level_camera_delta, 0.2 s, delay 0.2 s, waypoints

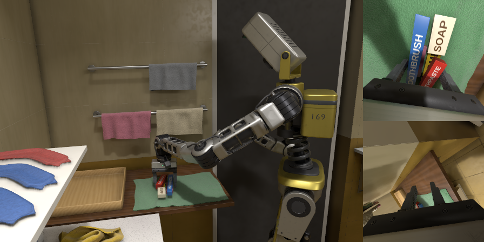R 142 476 1301, -68 71 19, 68 70 -20, 34. L -91 549 1086, 0 100 0, -100 0 -1, 77. Base. Camera 571, -1 23 97, 100 3 0

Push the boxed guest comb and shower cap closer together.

R500500500 L501500500500500500494 B500500500
